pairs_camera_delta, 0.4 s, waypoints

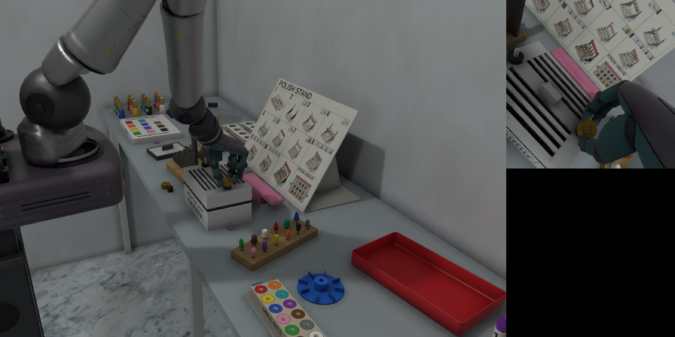R -65 25 1118, -1 92 40, 74 -26 62, 19, tips 14 30 124, 23 62 124, 5 64 125, -10 42 56, -22 42 51. Base. Camera 599, 1 -92 -40

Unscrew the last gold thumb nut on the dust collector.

position x=+1 y=+0 z=-2 rotation rx=+0.6 ry=-55.7 rz=-24.6 grip=-15 thumb thumb_x=+2 thumb_y=+23 thumb_z=-8 index index_x=-1 index_y=-7 index_z=-3 middle middle_x=+1 middle_y=-9 middle_z=-4 ring ring_x=+0 ring_y=+0 ring_z=+0 little little_x=+1 little_y=+0 little_z=+0 | base forward=+0 left=+0 turn_left=+0.0
